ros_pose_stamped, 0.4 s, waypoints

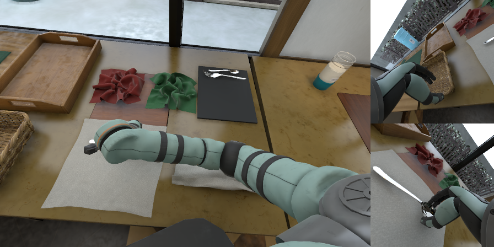R 466 -24 33, 0 0 -100, 90 -43 0, 33, tips 12 16 104, 18 61 106, 3 63 105. L 419 350 182, 0 0 -100, -100 -1 0, 34, tips 13 -16 104, 18 -63 105, 3 -62 105. Base. Head -23 46. Camera 163 -29 550, 49 -27 -83, -38 -92 8
right_pose: {position: {x: 0.4658, y: -0.0241, z: 0.0328}, orientation: {x: 0.846, y: 0.533, z: 0.000, w: 0.001}}
right_gripper: {position: 0.0334}
right_thumb: {thumb_x: 0.0120, thumb_y: 0.0156, thumb_z: 0.1042}
right_index: {index_x: 0.0176, index_y: 0.0606, index_z: 0.1056}
right_middle: {middle_x: 0.0032, middle_y: 0.0626, middle_z: 0.1052}
left_pose: {position: {x: 0.4189, y: 0.3502, z: 0.1818}, orientation: {x: 0.711, y: -0.704, z: -0.001, w: 0.000}}
left_gripper: {position: 0.0340}
left_thumb: {thumb_x: 0.0129, thumb_y: -0.0160, thumb_z: 0.1040}
left_index: {index_x: 0.0179, index_y: -0.0628, index_z: 0.1054}
left_middle: {middle_x: 0.0034, middle_y: -0.0624, middle_z: 0.1052}
base: {forward: 0.0000, left: 0.0000, turn_left: 0.000}
head: {pan: -0.399, tilt: 0.800}

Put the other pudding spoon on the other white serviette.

right_pose: {position: {x: 0.4656, y: -0.0244, z: 0.0230}, orientation: {x: 0.846, y: 0.533, z: 0.002, w: -0.001}}
right_gripper: {position: 0.0184}
right_thumb: {thumb_x: 0.0126, thumb_y: 0.0286, thumb_z: 0.1016}
right_index: {index_x: 0.0170, index_y: 0.0524, index_z: 0.1042}
right_middle: {middle_x: 0.0034, middle_y: 0.0573, middle_z: 0.1043}
left_pose: {position: {x: 0.4188, y: 0.3497, z: 0.1819}, orientation: {x: 0.711, y: -0.704, z: -0.001, w: 0.000}}
left_gripper: {position: 0.0339}
left_thumb: {thumb_x: 0.0130, thumb_y: -0.0167, thumb_z: 0.1040}
left_index: {index_x: 0.0179, index_y: -0.0621, index_z: 0.1053}
left_middle: {middle_x: 0.0035, middle_y: -0.0621, middle_z: 0.1051}
base: {forward: 0.0001, left: 0.0001, turn_left: 0.000}
head: {pan: -0.397, tilt: 0.800}
